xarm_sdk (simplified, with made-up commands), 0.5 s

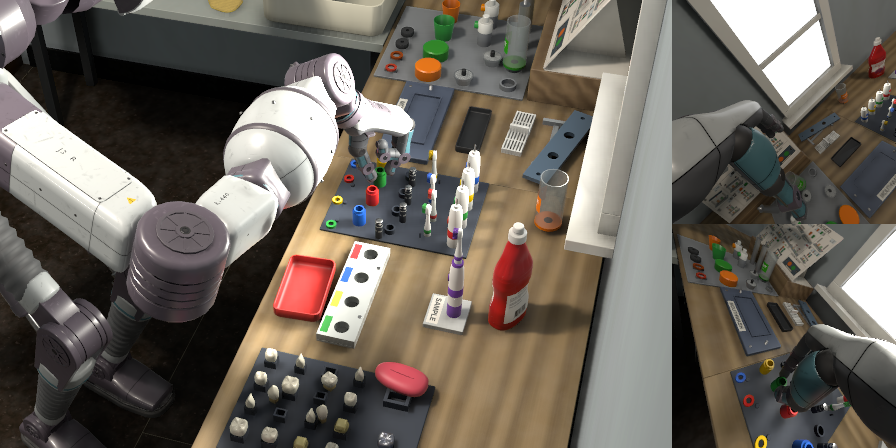R 524 304 40, 0 -1 -100, 55 83 -1, 4, tips 21 40 153, 24 75 155, 9 54 82. L 513 653 317, 0 0 -100, -100 0 0, 119, tips 21 13 152, 30 -130 154, 6 -130 154. Camera 1278 -934 1269, -41 60 -68, 83 55 -2
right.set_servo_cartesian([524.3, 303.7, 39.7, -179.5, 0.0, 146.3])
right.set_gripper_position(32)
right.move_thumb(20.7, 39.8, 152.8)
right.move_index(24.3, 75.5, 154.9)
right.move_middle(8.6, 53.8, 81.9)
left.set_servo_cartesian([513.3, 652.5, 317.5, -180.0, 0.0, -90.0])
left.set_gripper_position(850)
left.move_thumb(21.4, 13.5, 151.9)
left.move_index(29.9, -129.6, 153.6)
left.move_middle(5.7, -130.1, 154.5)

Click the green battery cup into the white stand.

right.set_servo_cartesian([544.4, 255.3, 102.7, -179.5, 0.1, 146.3])
right.set_gripper_position(0)
right.move_thumb(23.1, 56.9, 147.9)
right.move_index(26.7, 59.1, 149.6)
right.move_middle(8.6, 54.8, 79.1)
left.set_servo_cartesian([513.2, 652.5, 317.7, -180.0, 0.0, -90.0])
